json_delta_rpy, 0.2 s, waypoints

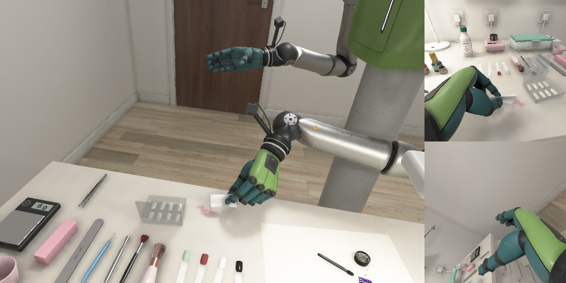R 467 -94 235, 65 76 -5, 76 -65 -9, 96, tips 15 -12 123, 21 106 124, 4 106 125, -13 107 122, -28 104 102. L 473 288 44, 64 10 -77, -6 -98 -18, 0, tips 15 -38 124, 17 -52 125, 6 -45 64, -10 -43 57, -22 -41 52. Camera 555 750 499, -6 -83 -55, -100 4 4

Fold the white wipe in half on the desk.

{"right": {"position": {"x": -0.1, "y": -0.1, "z": 0.0}}, "left": {"position": {"x": 2.3, "y": -12.8, "z": 0.6}, "rotation": {"roll": 7.5, "pitch": 4.2, "yaw": 1.8}, "thumb": {"thumb_x": 0.1, "thumb_y": -5.8, "thumb_z": -1.9}, "index": {"index_x": 0.8, "index_y": 5.1, "index_z": -1.9}, "middle": {"middle_x": 0.0, "middle_y": 0.0, "middle_z": -0.2}, "ring": {"ring_x": -0.1, "ring_y": -0.2, "ring_z": -0.1}, "little": {"little_x": 0.5, "little_y": 0.4, "little_z": 0.1}}}
